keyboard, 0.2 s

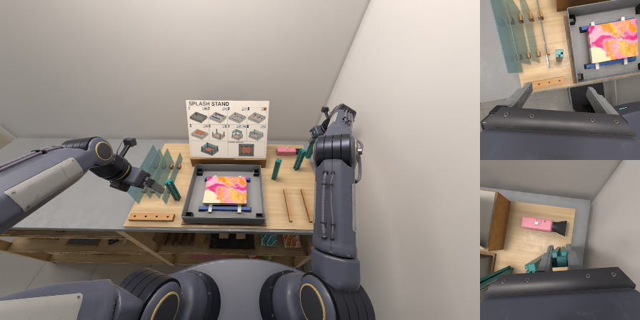R 388 547 649, -8 92 39, 98 0 20, 24. L -328 470 313, 7 97 25, 96 0 -27, 110. Base. Head 0 47. Camera 730, 0 73 68, 100 0 0

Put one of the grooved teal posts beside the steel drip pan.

R> d3 r43 s18 x24
